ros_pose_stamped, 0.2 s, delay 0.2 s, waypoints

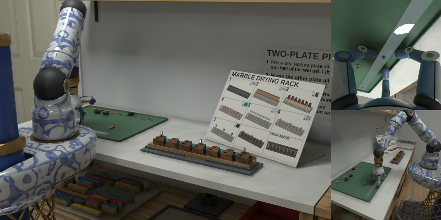R 415 281 13, -1 0 -100, -100 -4 1, 46, tips 0 -31 132, 26 16 132, -27 15 132. Base. Camera -942 -1125 597, 80 54 -26, 56 -83 -1
pose: {position: {x: 0.4155, y: 0.2814, z: 0.0127}, orientation: {x: 0.720, y: -0.694, z: -0.002, w: 0.003}}
gripper: {position: 0.0457}
thumb: {thumb_x: 0.0000, thumb_y: -0.0308, thumb_z: 0.1325}
index: {index_x: 0.0265, index_y: 0.0156, index_z: 0.1320}
middle: {middle_x: -0.0270, middle_y: 0.0154, middle_z: 0.1323}
base: {forward: 0.0000, left: 0.0000, turn_left: 0.000}

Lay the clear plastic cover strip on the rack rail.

pose: {position: {x: 0.4155, y: 0.2814, z: 0.0047}, orientation: {x: 0.720, y: -0.694, z: -0.002, w: 0.001}}
gripper: {position: 0.0379}
thumb: {thumb_x: 0.0000, thumb_y: -0.0278, thumb_z: 0.1325}
index: {index_x: 0.0225, index_y: 0.0136, index_z: 0.1320}
middle: {middle_x: -0.0230, middle_y: 0.0134, middle_z: 0.1323}
base: {forward: 0.0000, left: -0.0002, turn_left: 0.000}
